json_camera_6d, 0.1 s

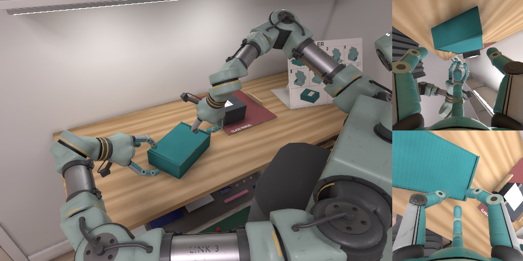R 19 -14 874, -25 49 83, 70 -51 51, 36, tips 0 -26 147, 23 13 147, -23 14 146. L -138 57 765, 62 6 78, -76 -18 62, 83, tips 0 68 147, 60 -35 146, -9 -5 147. Base. Camera 650, 3 -79 -62
{"right": {"position": [0.019, -0.014, 0.874], "rotation": [-0.671, -0.709, 0.217, 0.698, -0.506, 0.506], "gripper": 0.036, "thumb": [0.000, -0.026, 0.147], "index": [0.023, 0.013, 0.147], "middle": [-0.023, 0.014, 0.146]}, "left": {"position": [-0.138, 0.057, 0.765], "rotation": [-0.178, 0.982, 0.069, -0.763, -0.182, 0.621], "gripper": 0.083, "thumb": [0.000, 0.068, 0.147], "index": [0.060, -0.035, 0.146], "middle": [-0.009, -0.005, 0.147]}, "base": [0.000, 0.000, 0.000]}

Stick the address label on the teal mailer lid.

{"right": {"position": [0.049, -0.042, 0.911], "rotation": [-0.882, -0.470, -0.040, 0.426, -0.829, 0.362], "gripper": 0.036, "thumb": [0.000, -0.026, 0.146], "index": [0.023, 0.013, 0.147], "middle": [-0.023, 0.014, 0.146]}, "left": {"position": [-0.126, 0.056, 0.755], "rotation": [-0.265, 0.962, -0.065, -0.885, -0.215, 0.413], "gripper": 0.083, "thumb": [0.000, 0.069, 0.147], "index": [0.060, -0.035, 0.147], "middle": [-0.009, -0.005, 0.147]}, "base": [0.000, 0.000, 0.000]}
